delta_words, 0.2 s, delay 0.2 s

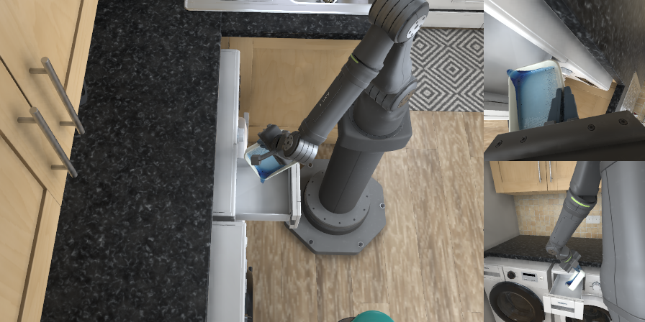R 77 1403 746, -38 79 48, -58 -61 54, 4. Camera 1427, 1 90 44, 100 -1 0

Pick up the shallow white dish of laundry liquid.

R left 3 up 6 near 8 tipaway 4 ccw 1 close 4
